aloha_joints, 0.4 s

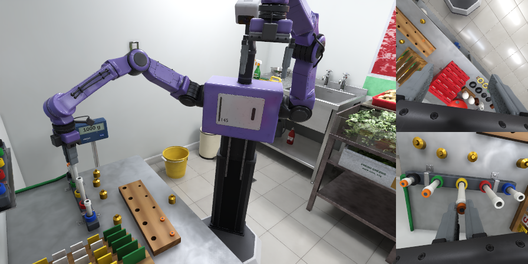R joints 141 39 -7 68 -5 -78 21, 525 -556 205, 0 0 -100, 34 94 0, 16. L joints 159 -5 30 45 57 -152 90, 459 74 581, 0 0 -100, 0 100 0, 94. Torso joints 812. Base. Camera 1106 77 704, -87 -23 -44, -28 96 4
[2.775, -0.096, 0.518, 0.780, 0.994, -2.649, 1.577, 1.00, 2.464, 0.681, -0.119, 1.180, -0.080, -1.368, 0.374, 0.17, 0.812, 0.000, 0.000, 0.000]

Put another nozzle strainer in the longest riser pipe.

[2.773, -0.097, 0.518, 0.777, 0.997, -2.652, 1.579, 1.00, 2.459, 0.681, -0.120, 1.178, -0.080, -1.364, 0.378, 0.38, 0.811, 0.000, 0.000, 0.000]
